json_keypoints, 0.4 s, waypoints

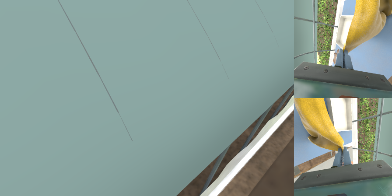R 540 -156 324, 76 15 -63, 62 13 78, 4. L 486 75 326, 85 2 -53, -53 -1 -85, 3. Base. Camera 1508 -115 1065, -58 48 -66, 62 78 2
{"right": {"points": [449.2, -174.0, 399.5, 532.9, -157.3, 314.2, 547.9, -154.1, 333.1]}, "left": {"points": [384.2, 73.1, 390.0, 479.8, 75.0, 316.7, 491.9, 75.3, 336.0]}, "base": [0.0, 0.0, 0.000]}

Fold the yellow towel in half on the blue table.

{"right": {"points": [425.6, -153.5, 442.5, 520.6, -140.9, 369.6, 531.2, -139.4, 386.5]}, "left": {"points": [389.9, 94.7, 437.7, 490.9, 96.7, 372.0, 500.3, 97.0, 389.7]}, "base": [0.0, 0.1, 0.000]}
